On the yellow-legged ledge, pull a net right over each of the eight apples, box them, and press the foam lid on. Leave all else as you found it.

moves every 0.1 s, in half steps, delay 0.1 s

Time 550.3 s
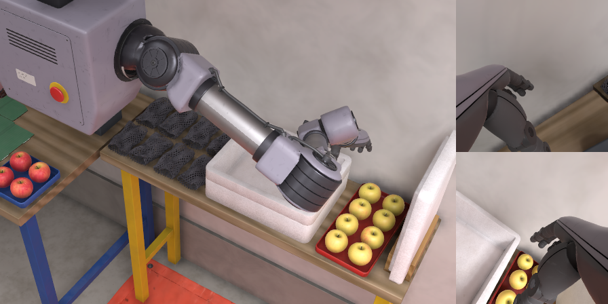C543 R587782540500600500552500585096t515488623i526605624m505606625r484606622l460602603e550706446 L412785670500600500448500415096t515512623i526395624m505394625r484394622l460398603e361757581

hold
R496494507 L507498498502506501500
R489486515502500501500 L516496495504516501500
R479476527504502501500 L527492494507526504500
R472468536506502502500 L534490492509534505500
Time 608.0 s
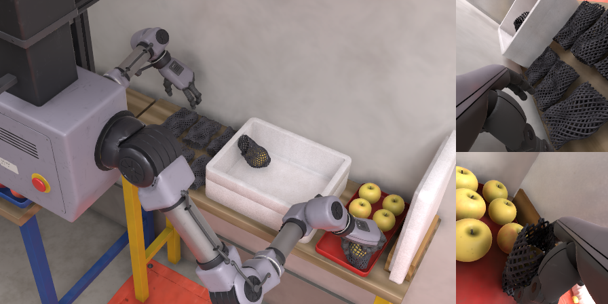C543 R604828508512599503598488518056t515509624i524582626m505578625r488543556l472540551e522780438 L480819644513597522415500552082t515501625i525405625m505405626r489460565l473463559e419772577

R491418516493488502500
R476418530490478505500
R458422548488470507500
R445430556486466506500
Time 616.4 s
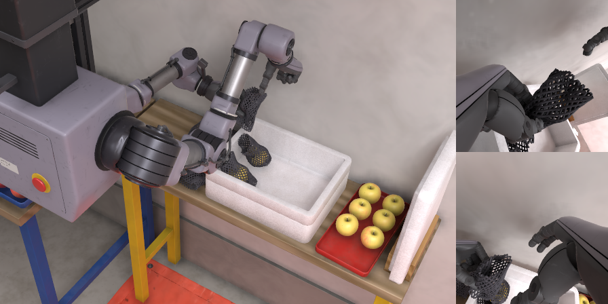C543 R545765594477597504562512578081t515499624i525594626m505595626r489540566l473538560e500769530 L528796599546516413417473451006t515466624i521446625m505446625r489459564l473462558e433768568

hold
hold
hold
R499508498504496495500t500497500i500504500m500503500 L520500498511496491500
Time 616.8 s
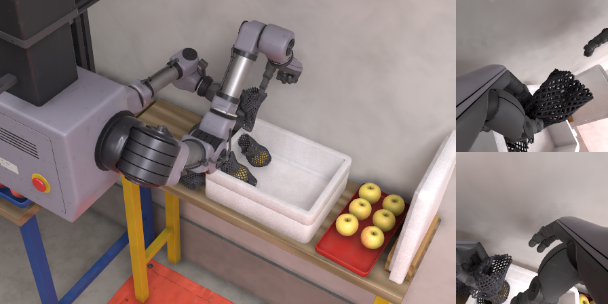C543 R545765594477597504562512578081t515499624i525594626m505595626r489540566l473538560e500769530 L528796599546515413417473451006t515466624i521446625m505446625r489459564l473462558e433768568

R497518497507494492500t500493500i501507500m500507500 L541500496521494479500
R496532493510490486500t501491499i501507500m500510500 L554500494525494472500
R496540493513488485500t501493499i501507499m500508500 L549502496523494473500
R494552498510492488500 L532500499515494484500
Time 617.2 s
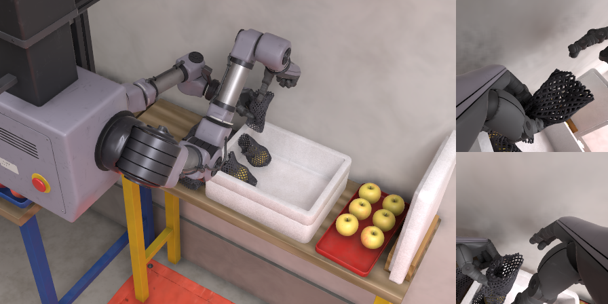C543 R545770593485598509557501582096t515490624i526603625m505605626r489540566l473538560e496775525 L538796599553520417416495446006t515466624i521446625m505446625r489459564l473462558e437762571

R493558504 L513502500
R492558506
R493552508
R495548509
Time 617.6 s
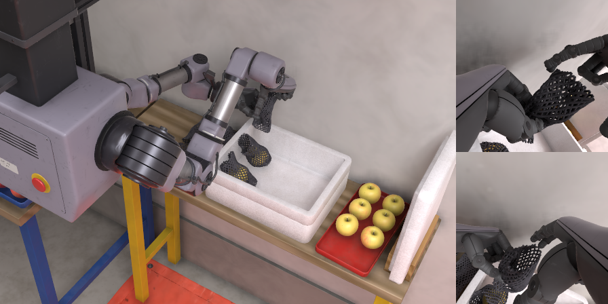C543 R543782594487599510556499583096t515488623i526606624m505606626r489540566l473538560e492781521 L539796599554521419417498444006t515466624i521446625m505446625r489459564l473462558e438760571

R496544507
R498534506
R498524506
R499512504
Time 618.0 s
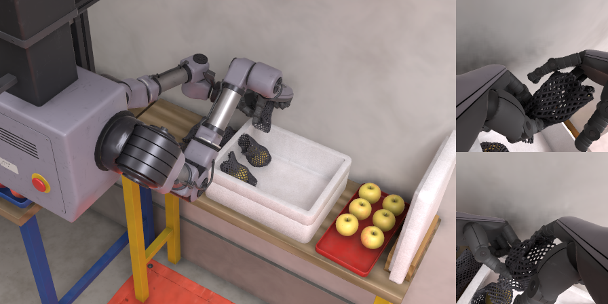C543 R543789595487599510556499583096t515488623i526606624m505606626r489540566l473538560e490782519 L539796599554521419417498444006t515466624i521446625m505446625r489459564l473462558e438760571

hold
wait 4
Rt500503501i500499501
Rt500508501i499491501m500497499
Rt500511501i499488501m500493499
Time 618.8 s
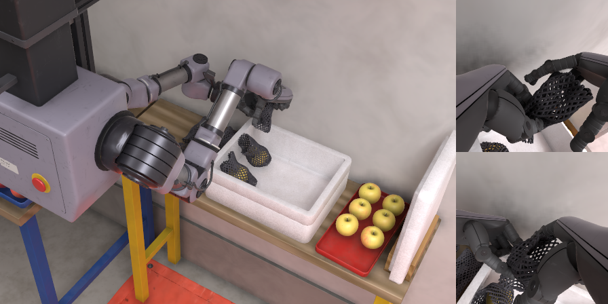C543 R542790595487599511556499583096t515489623i526606624m505606626r489540566l473538560e489783519 L539796599554521419417498444006t515466624i521446625m505446625r489459564l473462558e438760571

Rt500512500i499487500m500491500
Rt500511500i499490500m500490500
Rt500510500i499490500m500489500
Rt500510500i499490500m500489500
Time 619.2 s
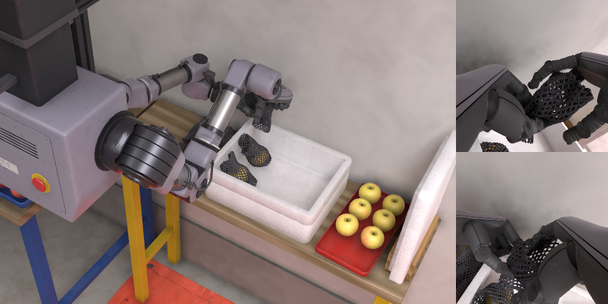C543 R542790595487599511556499583072t515505624i524589625m505594625r489540566l473538560e489783519 L539796599554521419417498444006t515466624i521446625m505446625r489459564l473462558e438760571

Rt500511500i499489500m500489500
Rt500511500i499489500m500489500
Rt500510500i499489500m500489500
Rt500509500i499489500m500489500
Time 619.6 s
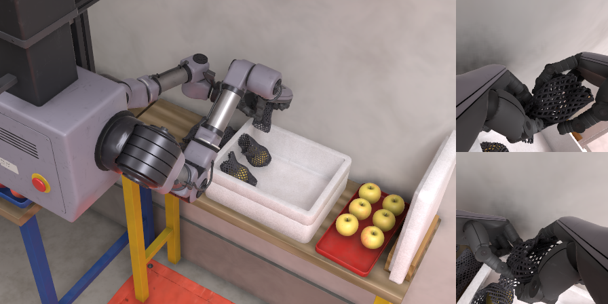C543 R543790595487599511556499583045t515518625i523575625m505580625r489540566l473538560e489783519 L539796599554521419417498444006t515466624i521446625m505446625r489459564l473462558e438760571

Rt500509500i499489500m500489500
Rt500510500i499489500m500489500
Rt500510500i500495500m500489500
Rt500504500i500495500m500490500
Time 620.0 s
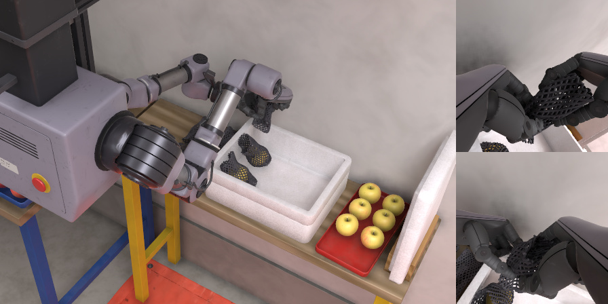C543 R543790595487599511556499583023t515527625i522563626m505568625r489540566l473538560e489783519 L539796599554521419417498444006t515466624i521446625m505446625r489459564l473462558e438760571

Rt500504500m500495500
Rt500502499i500498499m500500499
Rt501520493i499490496m500493496r500500498l500500498
Rt503532486i499484494m500486493r500500497
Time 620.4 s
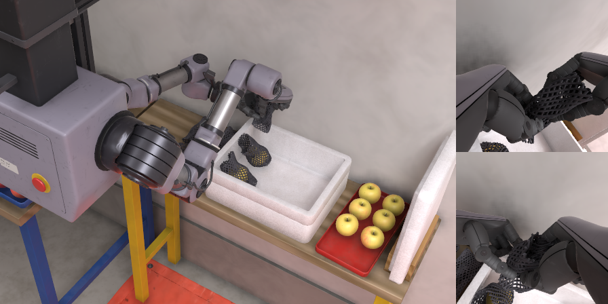C543 R543790595487599511556499583010t515534624i521558625m505559625r489540566l473538559e489783519 L539796599554521419417498444006t515466624i521446625m505446625r489459564l473462558e438760571

Rt504529486i499485494m500486494r500500497l500500497
Rt504525488i499486494m500490495r500500497
Rt503522490i499487495m500491496r500500497l500500498
Rt503517493i499489496m500493497r500500497l500500498
